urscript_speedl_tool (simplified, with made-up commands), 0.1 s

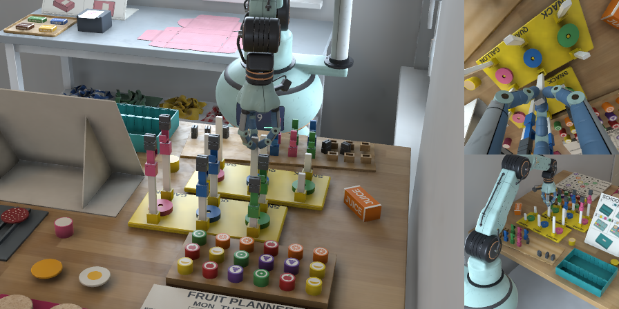R 63 713 1431, -1 100 1, 26 2 -97, 7, tips 0 -13 146, 9 5 145, -10 6 145. Base. Camera 862, 1 46 89, 100 -1 0

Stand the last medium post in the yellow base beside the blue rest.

speedl(in_tool([0.002, 0.005, 0.001, 0.03, 0.03, 0.08]), a=5)
rq_move(255)
set_thumb([0.000, 0.000, 0.000])
set_index([0.000, 0.000, 0.000])
set_middle([0.000, 0.000, 0.000])
set_base([0.000, 0.000, 0.00])
